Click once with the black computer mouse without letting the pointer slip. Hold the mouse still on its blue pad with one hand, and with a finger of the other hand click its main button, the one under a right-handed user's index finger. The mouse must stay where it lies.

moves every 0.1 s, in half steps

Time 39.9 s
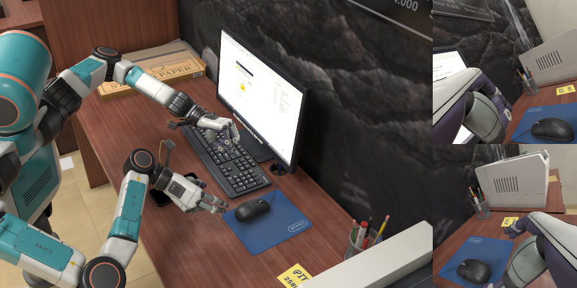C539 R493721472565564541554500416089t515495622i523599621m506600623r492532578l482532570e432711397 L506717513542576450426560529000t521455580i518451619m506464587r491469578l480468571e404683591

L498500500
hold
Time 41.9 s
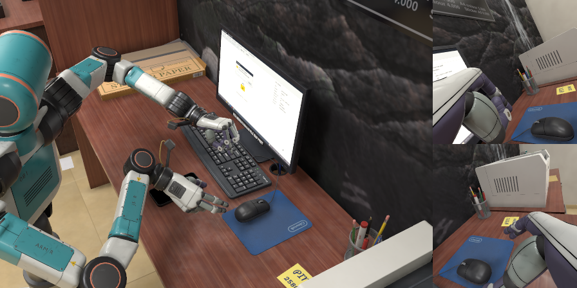C539 R493722472564564541554500416089t515495622i523599621m506600623r492532578l482532570e432711397 L506717513542576450425560529000t521455580i518451619m506464587r491469578l480468571e403683591

hold
hold
hold
L498498500
hold
R500500500 L500500500
R502498498 L500500498
R500498498
hold
L500498500
L500498502
done
